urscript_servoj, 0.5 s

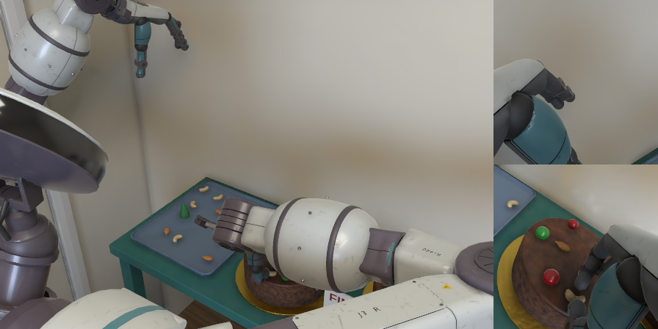R joints 125 44 -105 134 45 -85 101, 613 -78 928, 5 -1 -100, 99 -10 5, 6, tips 24 39 133, 27 77 136, 8 54 92. L joints 102 47 -27 101 56 -97 22, 791 345 1289, 22 -1 -98, -97 12 -22, 119, tips 22 14 152, 30 -130 154, 6 -130 154. Torso joints 407. Camera -131 -520 1726, 71 48 -52, 55 -84 -2
servoj([2.1806, 0.7676, -1.8384, 2.3304, 0.7867, -1.4819, 1.7635]) # right
rq_move(242) # right
set_thumb([0.024, 0.039, 0.133]) # right
set_index([0.027, 0.077, 0.136]) # right
set_middle([0.008, 0.054, 0.092]) # right
servoj([1.7867, 0.8277, -0.4679, 1.7659, 0.9857, -1.7011, 0.3839]) # left
rq_move(0) # left
set_thumb([0.022, 0.014, 0.152]) # left
set_index([0.030, -0.130, 0.154]) # left
set_middle([0.006, -0.130, 0.154]) # left
set_torso([0.407])

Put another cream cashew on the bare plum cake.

servoj([2.2324, 0.6758, -1.8049, 2.2025, 0.8679, -1.3575, 1.5973]) # right
rq_move(236) # right
set_thumb([0.024, 0.037, 0.133]) # right
set_index([0.026, 0.079, 0.136]) # right
servoj([1.7948, 0.8256, -0.4683, 1.7628, 0.9859, -1.7047, 0.3828]) # left
set_torso([0.404])
